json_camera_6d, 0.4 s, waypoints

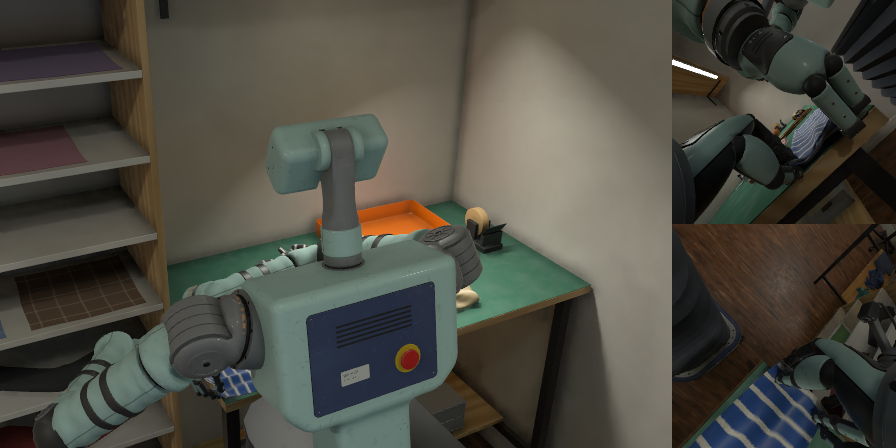R -232 333 1558, 48 63 61, -73 67 -11, 0, tips 13 46 103, 18 58 105, 3 57 104. L -270 301 1623, 52 59 62, -71 70 -8, 1, tips 13 -21 104, 17 -34 102, 3 -36 104. Base. Camera 1013, 2 -90 -44
{"right": {"position": [-0.232, 0.333, 1.558], "rotation": [0.481, 0.396, -0.783, -0.732, 0.672, -0.110], "gripper": 0.000, "thumb": [0.013, 0.046, 0.103], "index": [0.018, 0.058, 0.105], "middle": [0.003, 0.057, 0.104]}, "left": {"position": [-0.270, 0.301, 1.623], "rotation": [0.478, 0.394, -0.785, -0.706, 0.704, -0.077], "gripper": 0.001, "thumb": [0.013, -0.021, 0.104], "index": [0.017, -0.034, 0.102], "middle": [0.003, -0.036, 0.104]}, "base": [0.000, 0.000, 0.000]}

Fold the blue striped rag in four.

{"right": {"position": [-0.233, 0.334, 1.557], "rotation": [0.481, 0.397, -0.782, -0.734, 0.670, -0.111], "gripper": 0.000, "thumb": [0.014, 0.056, 0.099], "index": [0.017, 0.049, 0.103], "middle": [0.003, 0.055, 0.103]}, "left": {"position": [-0.272, 0.301, 1.622], "rotation": [0.478, 0.394, -0.785, -0.706, 0.704, -0.077], "gripper": 0.000, "thumb": [0.014, -0.036, 0.101], "index": [0.016, -0.031, 0.101], "middle": [0.004, -0.034, 0.103]}, "base": [0.000, 0.000, 0.000]}
